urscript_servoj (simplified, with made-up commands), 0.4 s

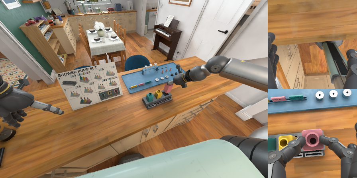R joints 113 85 -115 122 -55 -17 -157, 544 -396 1119, 58 7 -81, 15 -99 3, 22, tips 0 -21 145, 23 82 144, 0 19 146, -23 77 145. L joints 159 61 -137 132 -84 32 -120, 376 329 1240, 0 0 -100, 0 -100 0, 126, tips 0 76 145, 23 -74 147, 0 -74 147, -23 -74 147. Torso joints 865. Base. Camera 129 -18 1590, 65 -14 -75, -22 -98 0
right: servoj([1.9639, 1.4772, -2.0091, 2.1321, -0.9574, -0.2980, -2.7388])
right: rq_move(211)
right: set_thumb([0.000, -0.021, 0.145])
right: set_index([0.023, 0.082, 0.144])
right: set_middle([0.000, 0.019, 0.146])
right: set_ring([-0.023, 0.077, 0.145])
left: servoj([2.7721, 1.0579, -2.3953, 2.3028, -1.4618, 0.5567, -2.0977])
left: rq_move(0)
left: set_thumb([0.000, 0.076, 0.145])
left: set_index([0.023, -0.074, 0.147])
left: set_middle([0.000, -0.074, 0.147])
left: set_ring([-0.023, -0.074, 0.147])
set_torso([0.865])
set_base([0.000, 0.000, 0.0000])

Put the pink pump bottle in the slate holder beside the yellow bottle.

right: servoj([1.9176, 1.4826, -2.0293, 2.1250, -0.8933, -0.3251, -2.7728])
right: rq_move(241)
right: set_thumb([0.000, -0.013, 0.142])
right: set_index([0.023, 0.081, 0.144])
right: set_middle([0.000, 0.008, 0.142])
right: set_ring([-0.023, 0.078, 0.145])
left: servoj([2.7742, 1.0597, -2.3950, 2.3057, -1.4632, 0.5569, -2.0965])
set_base([0.000, 0.000, -0.0003])
